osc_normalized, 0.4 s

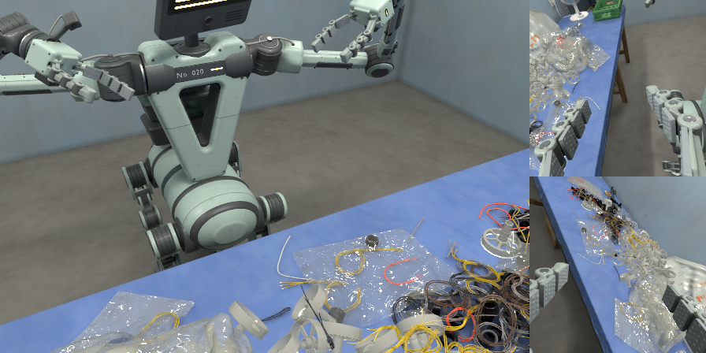R 403 -257 321, 70 60 -39, 71 -59 37, 116. L 408 217 344, 18 -85 -50, -98 -21 -1, 76. Camera 1180 -331 647, -74 37 -57, 44 90 0

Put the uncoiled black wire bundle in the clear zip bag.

[0.000, 0.000, 0.000, 0.000, 0.000, 0.000, -1.00, 0.389, -0.358, -0.238, 0.199, -0.024, -0.041, 0.28]
